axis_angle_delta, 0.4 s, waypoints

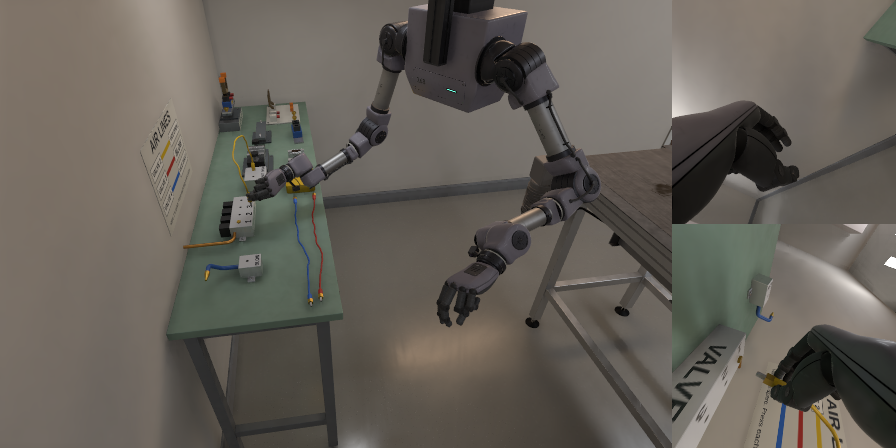R 594 -353 130, 85 -45 -26, 50 85 16, 9, tips 15 30 125, 21 53 125, 5 54 125, -12 43 55, -28 40 51. L 502 479 188, 49 29 -82, -87 22 -44, 30, tips 15 -25 125, 22 -69 125, 5 -70 125, -11 -40 66, -27 -38 59. Base. Camera 1035 809 904, -45 -66 -60, -81 59 -4

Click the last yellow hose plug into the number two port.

right position: 2.9 -1.6 -0.8; rotation: -0.86 -0.11 0.49 8.2; gripper: 0.0; thumb: 0.2 1.6 -0.5; index: -0.1 -0.9 -0.3; middle: 0.0 -0.7 -0.4; ring: 0.0 0.0 0.0; little: 0.0 -0.1 0.1
left position: 0.0 0.1 0.0; rotation: -0.19 0.52 0.83 0.2; gripper: 3.0; thumb: 0.0 0.0 0.0; index: 0.0 0.0 0.0; middle: 0.0 0.0 0.0; ring: 0.0 0.0 -0.1; little: 0.0 0.0 0.0
base: 0.0 0.0 0.0
